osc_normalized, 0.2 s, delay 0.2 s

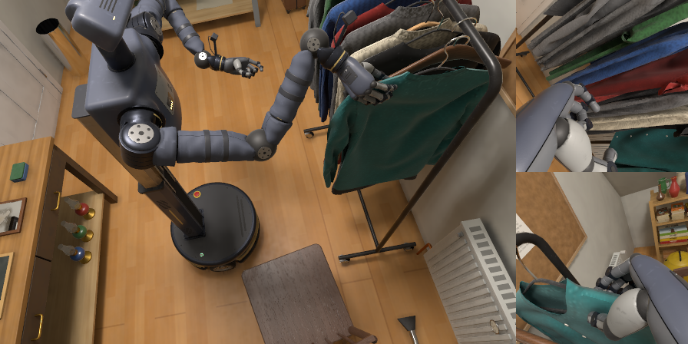R 738 -205 1450, 85 1 -53, 0 -100 0, 20, tips 14 25 124, 23 60 125, 4 60 125, -13 61 122, -26 60 108. L 418 216 1164, 62 -79 -4, -70 -57 42, 37, tips 15 -11 113, 15 -83 115, 6 -44 74, -10 -40 66, -21 -39 59. Camera 388 -767 2151, -3 48 -88, 98 -16 -12

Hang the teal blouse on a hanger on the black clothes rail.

[0.082, -0.002, 0.009, -0.001, 0.000, 0.005, 0.88, 0.000, 0.000, 0.000, 0.000, -0.007, 0.000, 0.000, 0.000, 0.000, 0.000, 0.000, 0.000, 0.000, 0.000, 0.000, 0.000, 0.000, 0.000, 0.000, 0.000, 0.000, 0.22, 0.000, 0.000, 0.000, 0.000, 0.000, 0.000, 0.000, 0.000, 0.000, 0.000, 0.000, 0.000, 0.000, 0.000, 0.000]
